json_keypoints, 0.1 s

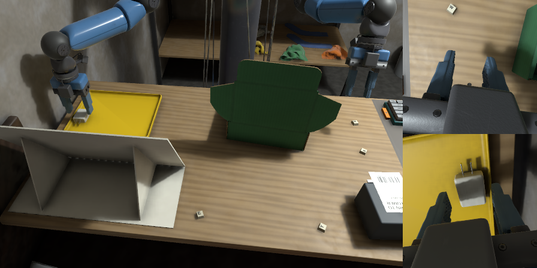R 468 -533 45, -1 0 -100, -5 -100 0, 57. L 471 312 141, 41 -7 -91, -17 -99 0, 40. Base. Camera 1215 -101 683, -71 -4 -70, -5 100 0
{"right": {"points": [468.3, -533.1, 165.4, 469.3, -494.7, 45.4, 465.8, -571.4, 45.4]}, "left": {"points": [421.6, 320.4, 249.7, 466.2, 282.4, 140.8, 476.2, 341.5, 140.8]}, "base": [0.0, 0.0, 0.000]}

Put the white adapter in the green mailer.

{"right": {"points": [467.6, -531.9, 153.5, 468.7, -497.0, 33.5, 465.4, -567.1, 33.6]}, "left": {"points": [421.6, 320.6, 249.8, 466.2, 282.6, 140.9, 476.2, 341.8, 140.9]}, "base": [0.0, -0.1, 0.000]}
